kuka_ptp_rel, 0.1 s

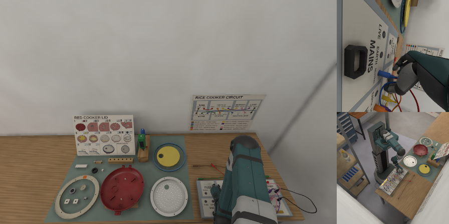R joints 11 85 126 -91 -63, 422 -94 46, 43 -63 -64, 82 57 0, 13, tips 17 27 107, 17 66 108, 7 44 74. Torso joints 839. Base. Camera 24 181 998, 74 8 -66, 10 -99 0

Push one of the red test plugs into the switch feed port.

PTP_REL {A1 -0.37, A2 -2.72, A3 2.55, A4 0.22, A5 0.01}
GRIP(11.7)
SET_thumb({thumb_x 0.9, thumb_y 0.9, thumb_z -1.0})
